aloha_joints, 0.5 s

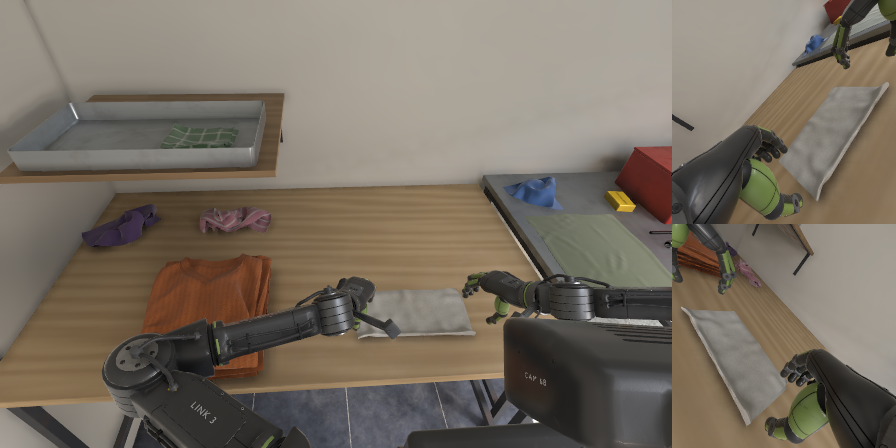R joints 114 58 -124 131 41 -44 73, 448 -147 92, 18 9 -98, 88 43 20, 60, tips 15 10 124, 21 84 125, 4 84 125, -13 85 122, -28 87 109. L joints 87 59 -93 132 43 -57 62, 449 129 91, 19 -9 -98, -88 43 -21, 60, tips 15 -10 124, 21 -84 125, 4 -84 125, -13 -85 122, -28 -87 109. Torso joints 334. Base. Camera -46 231 777, 76 -6 -65, -6 -100 1
[1.512, 1.021, -1.627, 2.298, 0.743, -0.990, 1.076, 0.62, 0.015, -0.010, 0.124, 0.021, -0.084, 0.125, 0.004, -0.084, 0.125, -0.013, -0.085, 0.122, -0.028, -0.087, 0.109, 1.984, 1.004, -2.165, 2.295, 0.723, -0.764, 1.267, 0.62, 0.015, 0.010, 0.124, 0.021, 0.084, 0.125, 0.004, 0.084, 0.125, -0.013, 0.085, 0.122, -0.028, 0.087, 0.109, 0.334, 0.000, 0.000, 0.000]

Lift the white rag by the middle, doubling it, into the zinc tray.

[1.540, 0.995, -1.638, 2.218, 0.857, -0.906, 0.933, 0.64, 0.015, -0.009, 0.124, 0.021, -0.085, 0.125, 0.004, -0.085, 0.125, -0.013, -0.085, 0.122, -0.028, -0.088, 0.109, 2.006, 0.999, -2.184, 2.267, 0.803, -0.678, 1.144, 0.64, 0.015, 0.009, 0.124, 0.021, 0.085, 0.125, 0.004, 0.085, 0.125, -0.013, 0.085, 0.122, -0.028, 0.088, 0.109, 0.334, 0.000, 0.000, 0.000]
